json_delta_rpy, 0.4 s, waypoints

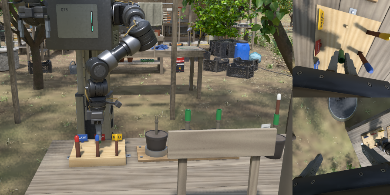R 370 -116 486, 0 0 -100, 0 100 0, 110. L 539 208 88, 0 0 -100, 98 20 0, 17. Base. Camera 1736 555 588, -96 -12 -26, -13 99 0

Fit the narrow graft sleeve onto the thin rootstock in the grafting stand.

{"right": {"position": {"x": -0.6, "y": 0.3, "z": 0.3}}, "left": {"position": {"x": -21.5, "y": 129.5, "z": 92.4}, "rotation": {"roll": 0.0, "pitch": 0.2, "yaw": 0.0}, "grip": 0.11}, "base": {"forward": -0.2, "left": 0.0, "turn_left": 0.0}}
